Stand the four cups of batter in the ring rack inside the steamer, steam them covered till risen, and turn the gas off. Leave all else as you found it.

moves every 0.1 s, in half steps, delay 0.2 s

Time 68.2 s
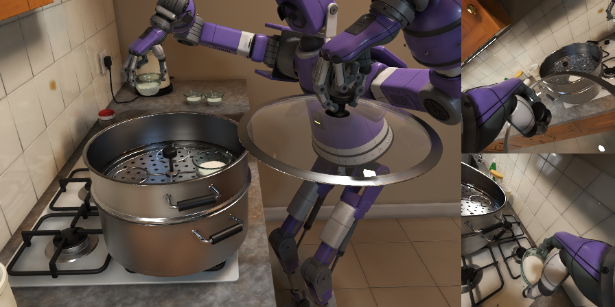C528 R442585520500600501417500444073t515506624i524595625m506592625r490543555e462569605 L542562407500600500597500526025t515475624i524433625m506438626r490457556e604571436

R536468398497472500500
R538470399498472501500
R539474398498472501500
R539482398500472500500
R533490410500476500500
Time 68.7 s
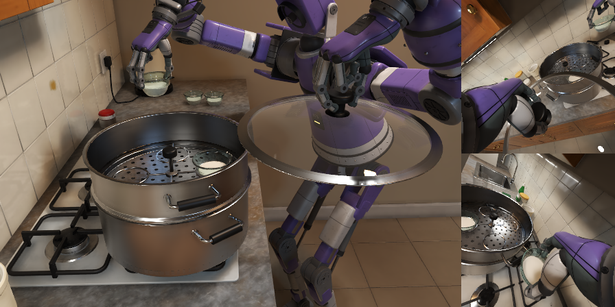C528 R452577493500600500434500425073t515506624i524595625m506592625r490543555e464562582 L542562407500600500597500526025t515475624i524433625m506438626r490457556e604571436

R529494421498478501500
R519496444498484501500
R514498463498490501500
R506498485
R502500496
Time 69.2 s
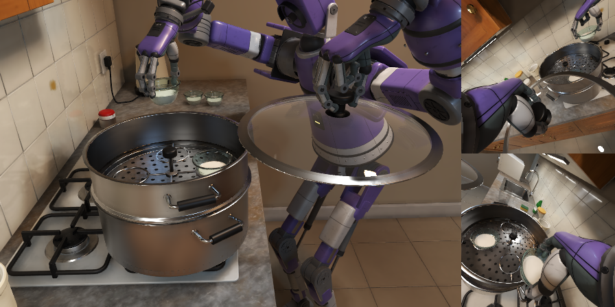C528 R460575472500600501449501414073t515506624i524595625m506592625r490543555e471560562 L542562407500600500597500526025t515475624i524433625m506438626r490457556e604571436

hold
hold
hold
B501502499
B502505497
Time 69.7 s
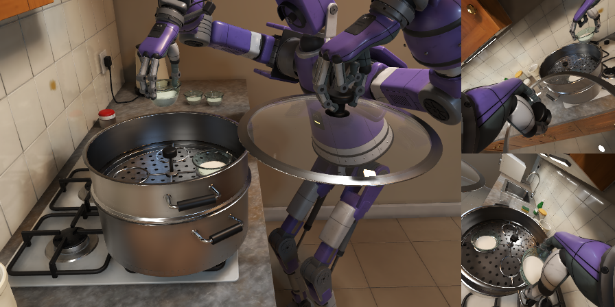C528 R460575471500600500450500413073t515506624i524595625m506592625r490543555e472560560 L542562407500600500597500526025t515475624i524433625m506438626r490457556e604571436

B503509495
B505514492
B507519490
B508522487
B510526485
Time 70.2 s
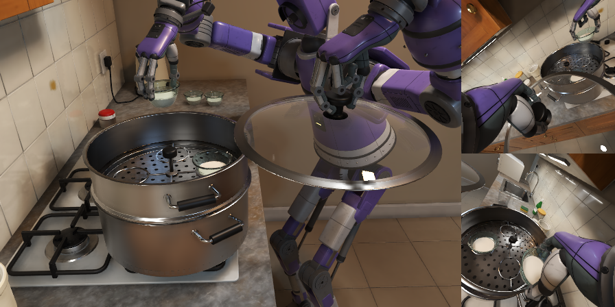C528 R459575469500600500448500414073t515506624i524595625m506592625r490543555e473560558 L541562403500600500597500524025t515475624i524433625m506438626r490457556e603571432

B511529483
R500498500 B512532482
B513535480
B514537479
B515539478
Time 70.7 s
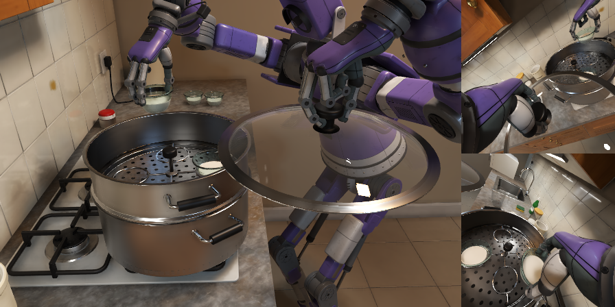C528 R457575460500600500443500418073t515506624i524595625m506592625r490543555e475560549 L534562390500600500598500518025t515475624i524433625m506438626r490457556e598571416

B515540477
B515539477
Lt502487497 B515539477
B514537479
B513536480
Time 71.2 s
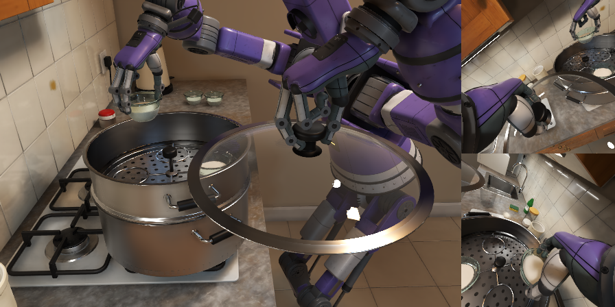C528 R452575448500600500437500422073t515506624i524595625m506592625r490543555e478560535 L523562372500600500599500510025t515475624i524433625m506438626r490457556e590571393

B512533481
B512531482
B511528483
B509524486
B508521488
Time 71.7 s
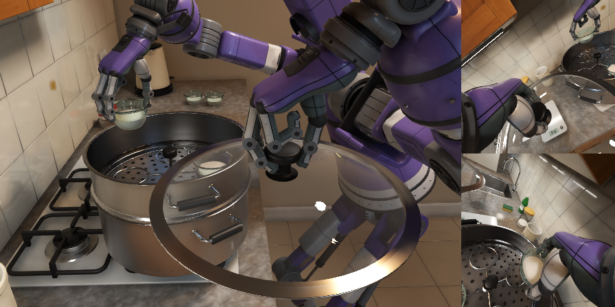C528 R447575439500600500432500427073t515506624i524595625m506592625r490543555e479560523 L513562357500600500600500503025t515475624i524433625m506438626r490457556e580571373

B506517491
B504512493
B502507496
hold
hold
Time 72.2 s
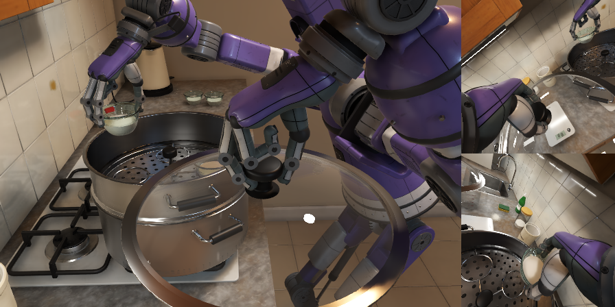C528 R445575433500600500429500430073t515506624i524595625m506592625r490543555e480560517 L507562350500600500600500499025t515475624i524433625m506438626r490457556e575571362

hold
hold
hold
R501510502
R501526502
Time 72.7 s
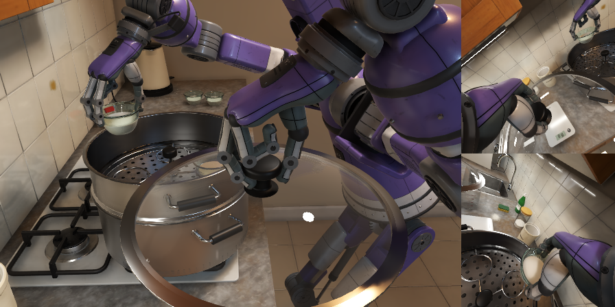C528 R445575434500600500429500430073t515506624i524595625m506592625r490543555e480559516 L507562350500600500600500499025t515475624i524433625m506438626r490457556e574571362

R501548502
R503562500
R503572500
R501574502
R501568502
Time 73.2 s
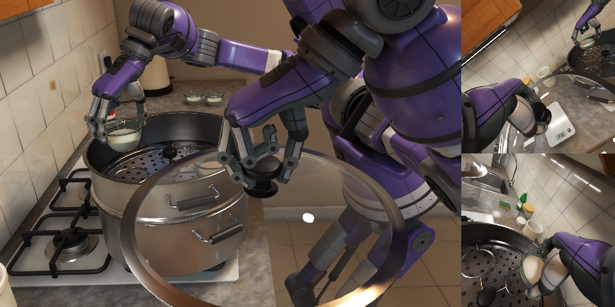C528 R445586433500600500429500430073t515506624i524595625m506592625r490543555e478564519 L507562350500600500600500499025t515475624i524433625m506438626r490457556e574571362

R501556502
R501544502
R501534502 Lt500487497
R501528502
R501524502t500513500i500492501m500494500
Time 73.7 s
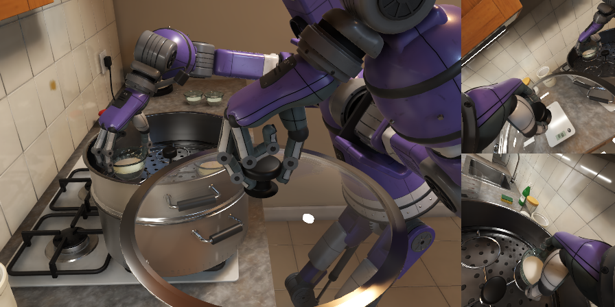C528 R445601434500600500429500430073t515506624i524595625m506592625r490543555e475573522 L507562350500600500600500499025t515475624i524433625m506438626r490457556e574571362

R501514502t500504500i500497500m500498500
Rt500499500i500501500m500501500
Rt500499500i500501500m500501500
Rt500499500i500502500m500502500
Rt500498500i500502500m500503500
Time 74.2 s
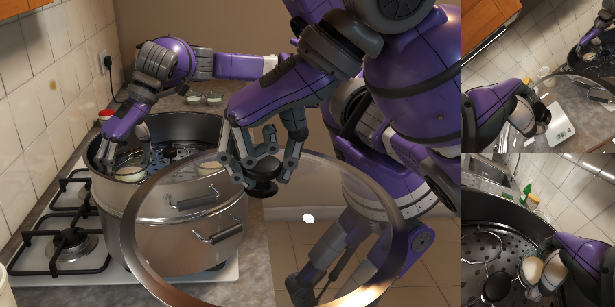C528 R445605434500600500429500430076t515504624i524596625m506593625r490543555e474576523 L507562350500600500600500499025t515475624i524433625m506438626r490457556e574571362

Rt500493500i500505500m500506500r500499502
Rt501487500i499506500m500510500r500499505
Rt500489500i499503501m500506500r500499505
Rt500495500i500502500r500499505
Ri500499501r500499505
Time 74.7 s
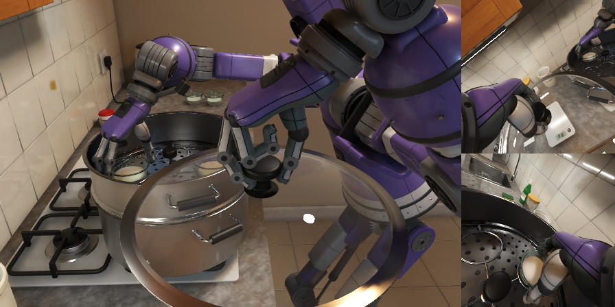C528 R445605434500600500429500430095t515493624i524604625m506602626r490542559e474576523 L507562350500600500600500499025t515475624i524433625m506438626r490457556e574571362

Ri500499500r500499504
Rr500499504
hold
hold
hold
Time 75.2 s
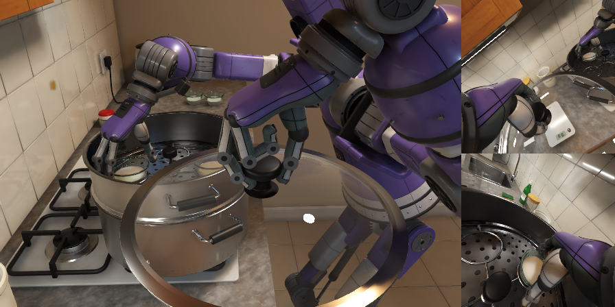C528 R445605434500600500429500430096t515491624i524602625m506603625r490541565e474576523 L507562350500600500600500499025t515475624i524433625m506438626r490457556e574571362

hold
R500500503
hold
hold
hold
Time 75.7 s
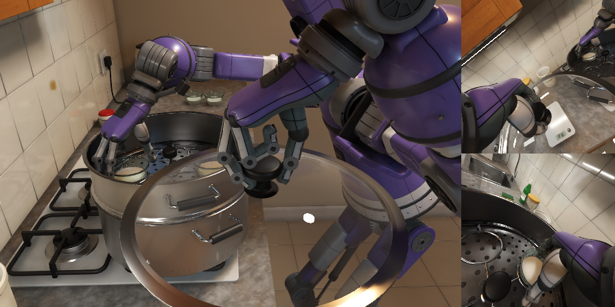C528 R445605434500600500429500430096t515491624i524602625m506603625r490541566e474576523 L507562350500600500600500499025t515475624i524433625m506438626r490457556e574571362

R501482502
R501462502
R501432502
R502412506t500498500i500502500m500502500
R502408529500506500500t500496499i500504499m500504500
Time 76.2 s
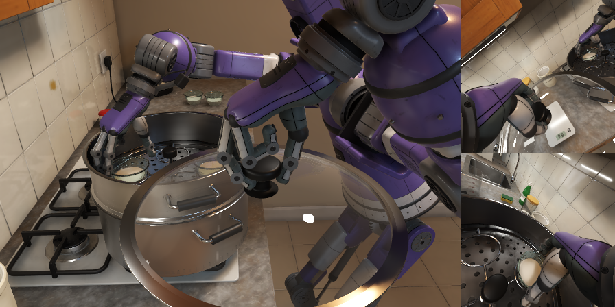C528 R445600434500600500429500430096t515491624i524602625m506603625r490541566e475574523 L507562350500600500600500499025t515475624i524433625m506438626r490457556e574571362

R505422558500512500500i500503499
R505454587500520500500
R506482605500524500500
R507498612500524500500
R508500613500524500500
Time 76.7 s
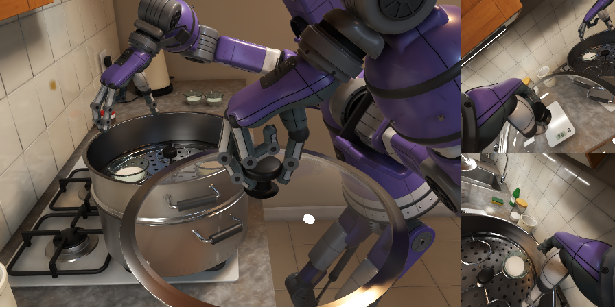C528 R446582447500600500422500438096t515488623i524606624m507606625r490541566e477564529 L507562350500600500600500499025t515475624i524433625m506438626r490457556e574571362

R508500613502526499500
R506502615500526497500
R506504615500526497500
R507508612502524499500
R508514611502524499500
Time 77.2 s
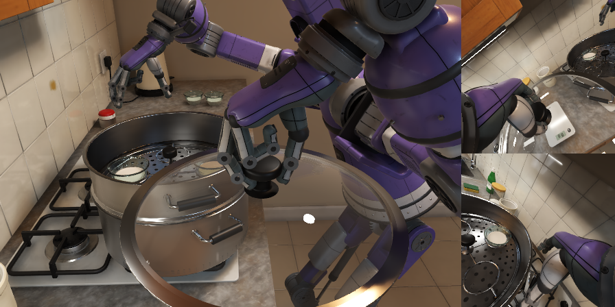C528 R447582477500600499410499457096t515487623i524606624m507606625r490541566e479566553 L507562350500600500600500499025t515475624i524433625m506438626r490457556e574571362

R507520612502524499500
R507526609500524500500
R507530612500524500500
R507532609502524499500
R507532606502524499500
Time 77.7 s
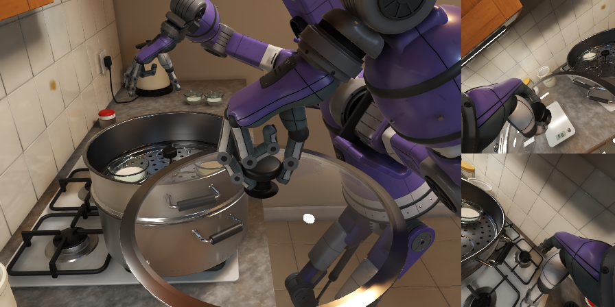C528 R449587505499600499403499478096t515487623i524606624m507606625r490541566e489571575 L507562350500600500600500499025t515475624i524433625m506438626r490457556e574571362

R506532607500524500500
R507532609500524500500
R507530609502524499500
R508532611502524499500
R507530606500524500500
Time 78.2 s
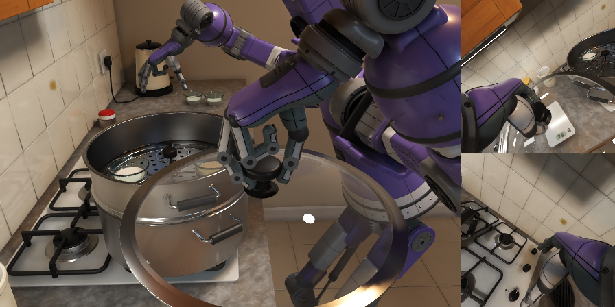C528 R450596533500600500400500499096t515487623i524606624m507606625r490541566e504579593 L507562350500600500600500499025t515475624i524433625m506438626r490457556e574571362

R506532607500524500500
R507532609500524500500
R507532609500524500500
R507530606500524500500
R506532607503524500500e559512517
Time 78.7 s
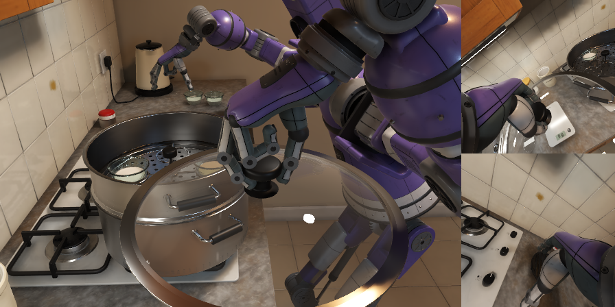C528 R451604562500600499402500521096t515487623i524606624m507606625r490541566e525584605 L507562350500600500600500499025t515475624i524433625m506438626r490457556e574571362

R507532606503524500500e556512512
R507530606500524500500e550510509
R507532609500524500500e546508507
R506534607500524500500
R506532607501524502500
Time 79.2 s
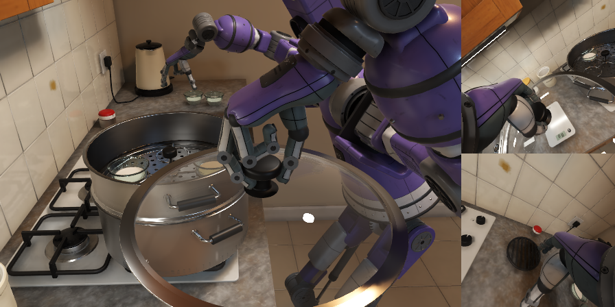C528 R453612590500600500409500542096t515487623i524606624m507606625r490541566e540586609 L507562350500600500600500499025t515475624i524433625m506438626r490457556e574570362

R507530606501524502500
R507530606500524500500
R507532609500524500500
R507532606501524502500e503504500
R507532609503524500500e497506500
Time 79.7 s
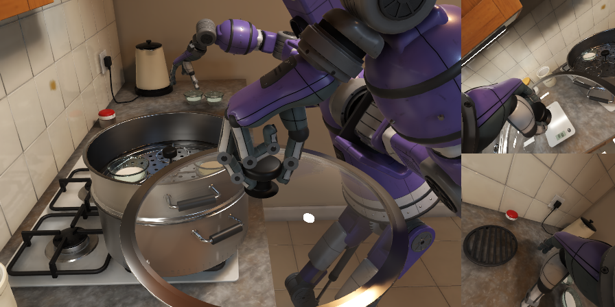C528 R454620618500600499420501560096t515487623i524606624m507606625r490541566e548586610 L507562350500600500600500499025t515475624i524433625m506438626r490457556e574571362

R506532605500524500500e484502500
R506532607500524500500e479502499
R507532609501524502500
R506532607503524500500
R505536603503526500500
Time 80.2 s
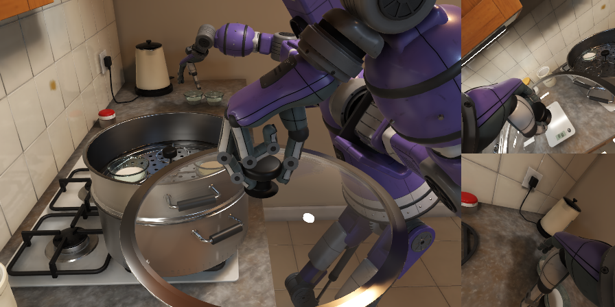C528 R456629646500600499435501576096t515487623i524606624m507606625r490541566e546587609 L507562350500600500600500499025t515475624i524433625m506438626r490457556e574571362

R504536589501524502500
R502536564501516502500
R501532537
R498518514
R500506503
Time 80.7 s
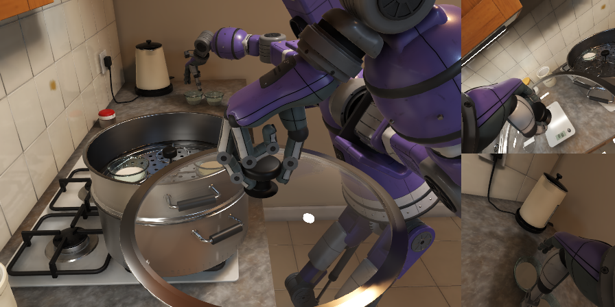C528 R457638668500600500450500586096t515487623i524606624m507607625r490541566e535587608 L507562350500600500600500499025t515475624i524433625m506438626r490457556e574571362

hold
hold
hold
hold
hold
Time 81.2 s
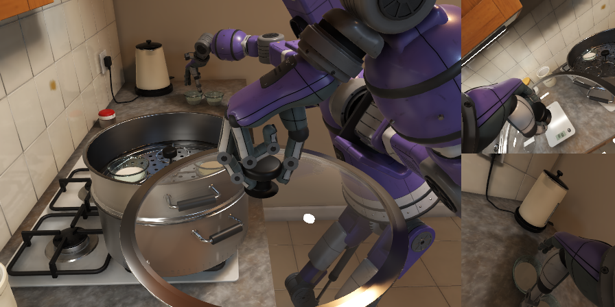C528 R457639669500600500450500586096t515487623i524606624m507607625r490541566e533587608 L507562350500600500600500499025t515475624i524433625m506438626r490457556e574571362

hold
hold
R500502500
hold
R500502500
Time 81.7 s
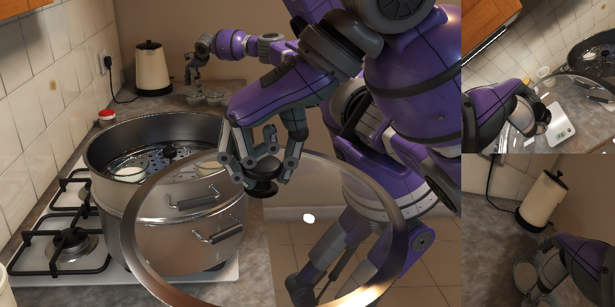C528 R457639669500600500450500586096t515487623i524606624m507607625r490541566e533587608 L507562350500600500600500499025t515475624i524433625m506438626r490457556e574571362

hold
hold
hold
hold
hold
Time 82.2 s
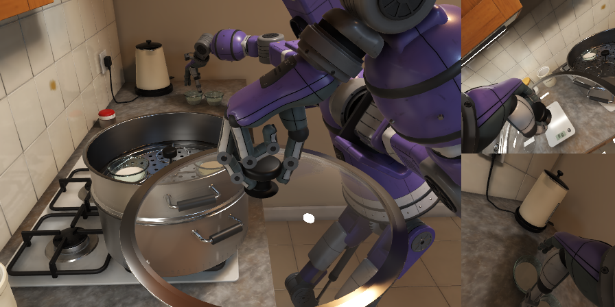C528 R457640668500600500450500586096t515487623i524606624m507607625r490541566e533587608 L507562350500600500600500499025t515475624i524433625m506438626r490457556e574571362

hold
R498518501
R497534502
R500542503
R501540502
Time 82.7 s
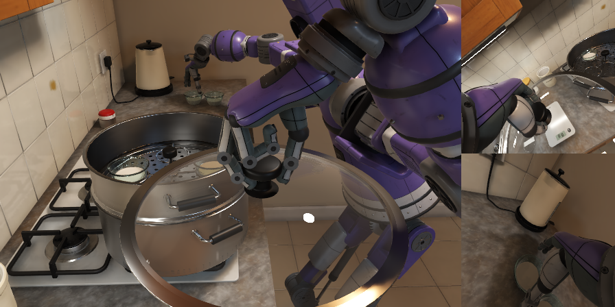C528 R456642668500600500450500586096t515487623i524606624m507607625r490541566e533587607 L507562350500600500600500499025t515475624i524433625m506438626r490457556e574571362

R501526502
R500510500
hold
Rt500507502i500493502m500497500
Rt500513502i500488502m500491500
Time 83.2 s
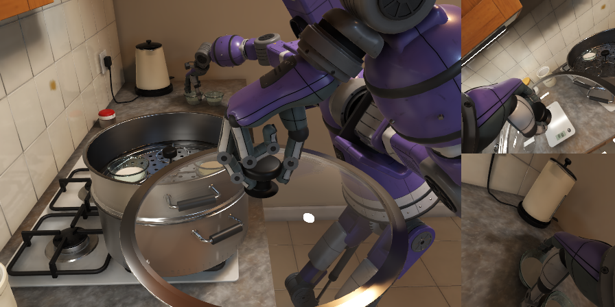C528 R456648668500600500450500586096t515487623i524606624m507606625r490541566e531588607 L507562350500600500600500499025t515475624i524433625m506438626r490457556e574571362

Rt500516501i500485501m500488500
Ri500489500m500488500
Rt500497500i500502500m500488500
Rt500500501i499500500m500498500
Rt500509501i500496500m499500500r500500499
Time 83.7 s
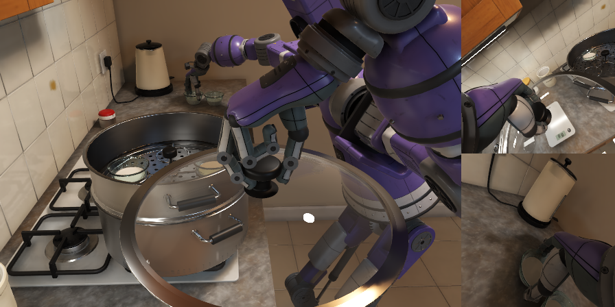C528 R456648668500600500450500586078t515500624i524593625m506593625r490541566e532588607 L507562350500600500600500499025t515475624i524433625m506438626r490457556e574571362

Rt501520500i500491500m500499500r500500497
Rt501522500i500491501m500494500
Rt501517500i499489501r500500497
Ri499487501m500492499r500500497
hold
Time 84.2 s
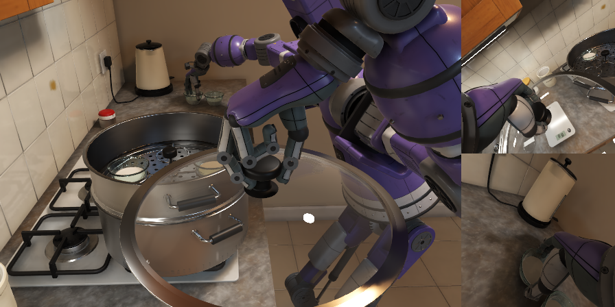C528 R456648669500600500450500586074t515504625i524595625m506592626r490541564e532588607 L507562350500600500600500499025t515475624i524433625m506438626r490457556e574571362

Rr500500497
hold
Rt501517500i499489501r500501497
hold
hold
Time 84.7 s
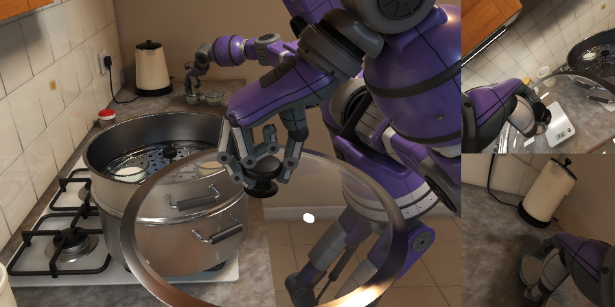C528 R456648668500600500450500586074t515503625i524593625m506591625r490541560e531588607 L507562350500600500600500499025t515475624i524433625m506438626r490457556e574571362

R501486502r500501498
R501470502
R500448500
R498430494
R495420471500494500500
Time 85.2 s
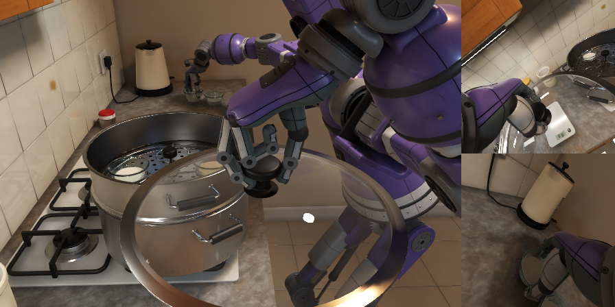C528 R456644669500600500450500586074t515503625i524593625m506591625r490542556e532587607 L507562350500600500600500499025t515475624i524433625m506438626r490457556e574571362

R491422443499488498500e529500508
R486434417500484500500e531504506
R482452402500482500500
R481464395499480498500
R479466392499478498500
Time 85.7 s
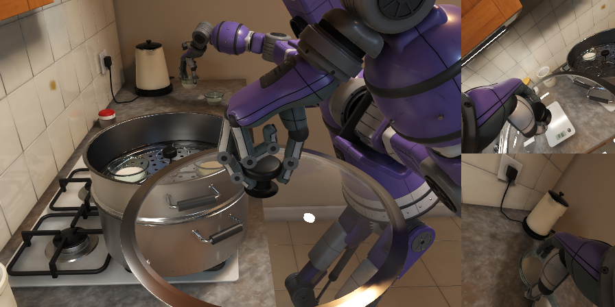C528 R454626655499600501442499582074t515503625i524593625m506591625r490542556e538587608 L507562350500600500600500499025t515475624i524433625m506438626r490457556e574571362

R481468392499478498500
R483468391497478500500 Lt502486497
R486468392497480500500e493506501
R487468393497480500500
R486466389500478500500
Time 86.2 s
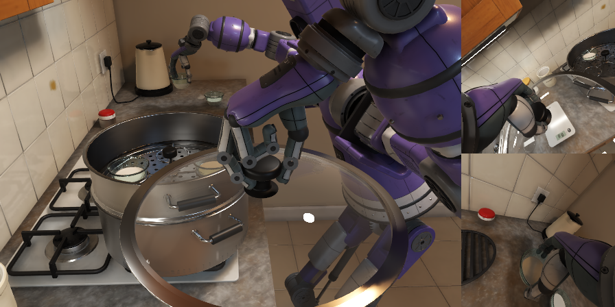C528 R450617628500600501428499570074t515503625i524593625m506591625r490542556e541586609 L507562350500600500600500499025t515475624i524433625m506438626r490457556e574571362

R489466389500478500500
R493466391499480498500
R494466393497480500500
R494466393497480500500
R497466390499480498500i498488501r500501499
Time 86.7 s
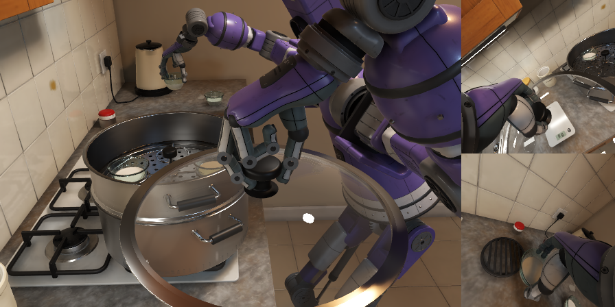C528 R447608599500600501417499556074t515503625i524593625m506591625r490542556e536586608 L507562350500600500600500499025t515475624i524433625m506438626r490457556e574571362

R500468393500480500500
R500468393500480500500
R501468395499480498500
R503466391499480498500
R506466391500480500500e440478469 Le498496501
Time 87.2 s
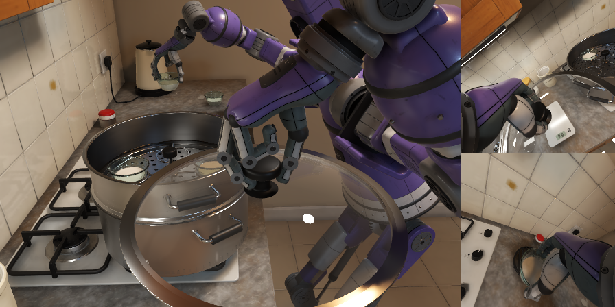C528 R447600571500600501408499540074t515503625i523593625m506591625r490543555e525584605 L507562350500600500600500499025t515475624i524433625m506438626r490457556e574571362

R507466393498482501500
R508466394499482498500
R508468394499480498500 Lt500486497
R508468394500480500500
R513468393500480500500
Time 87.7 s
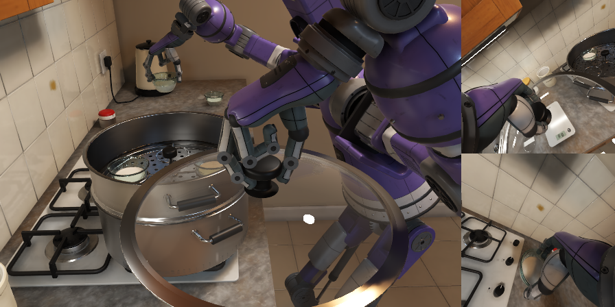C528 R449591542500600500403500523074t515503625i523593625m506591625r490543555e508578596 L507562350500600500600500499025t515475624i524433625m506438626r490457556e574570362

R513468390498478501500e449460441
R513466390497478500500e463442443
R514468395499482498500e470434439
R517468395500484500500e475434436
R517472395498484501500e476444430
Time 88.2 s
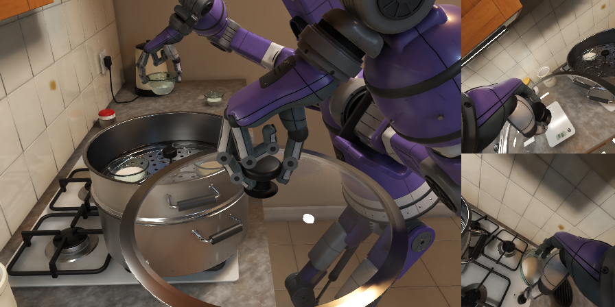C528 R452583514500600500400500505074t515503625i523593625m506591625r490543555e494568581 L507562350500600500600500499025t515475624i524433625m506438626r490457556e574570362

R520472396498484501500e473456424
R521478394500482500500e472466420
R524484392498482501500e476472417
R525490393498482501500e480476416
R527496395500482500500e484480418
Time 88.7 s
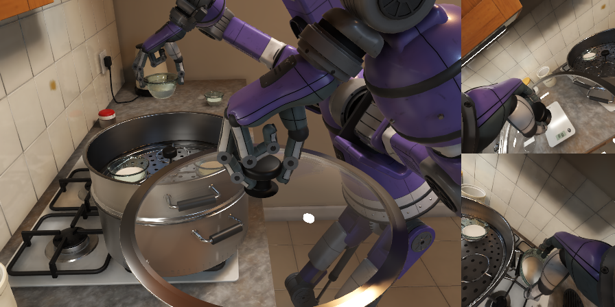C528 R457576486500600501401500490074t515503625i523593625m506591625r490543555e487555561 L507562350500600500600500499025t515475624i524433625m506438626r490457556e574570362

R524498405499484498500
R520500418497486500500
R514498443498490501500
R510498464498494501500
R505498483
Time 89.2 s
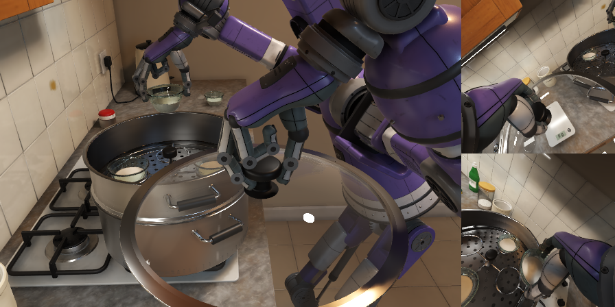C528 R463575461500600500403500476074t515503625i523593625m506591625r490543555e483550541 L507562350500600500600500499025t515475624i524433625m506438626r490457556e574570362

hold
hold
hold
hold
hold
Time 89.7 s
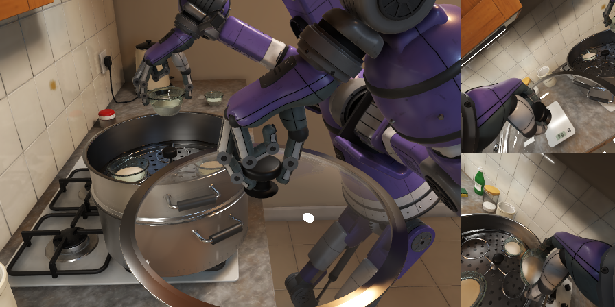C528 R464575457500600500403500474074t515503625i523593625m506591625r490543555e483549537 L507562350500600500600500499025t515475624i524433625m506438626r490457556e574570362

hold
hold
hold
R502498503
hold
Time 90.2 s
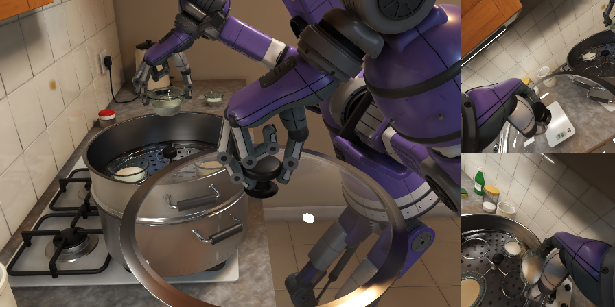C528 R464575457500600500403500474074t515503625i523593625m506591625r490543555e483549537 L507562350500600500600500499025t515475624i524433625m506438626r490457556e574570362

hold
hold
R500510500
R500526500
R501546502
